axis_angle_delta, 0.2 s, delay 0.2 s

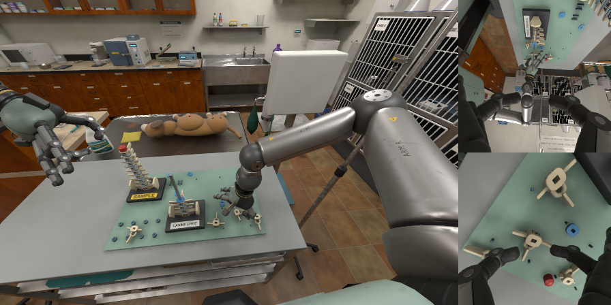R 433 -105 45, 10 8 -99, 75 65 13, 42, tips 0 -31 129, 23 102 129, 0 29 130, -23 102 129. L 484 256 394, -8 -69 -71, 99 -11 0, 39, tips 0 29 128, 23 -102 129, 0 -27 130, -23 -98 133. Base. Camera 137 -14 635, 73 -14 -67, -18 -98 0

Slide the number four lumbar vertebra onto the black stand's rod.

right position: -0.2 0.1 -3.1; rotation: -0.48 -0.18 0.86 0.1; gripper: 3.5; thumb: 0.0 0.6 0.0; middle: 0.0 -0.5 0.0; ring: 0.0 0.0 0.0
left position: 0.0 0.0 0.0; gripper: 3.9; thumb: 0.0 0.0 0.0; index: 0.0 0.0 0.0; middle: 0.0 0.0 0.0; ring: 0.0 -0.4 -0.4
base: 0.0 0.0 0.0
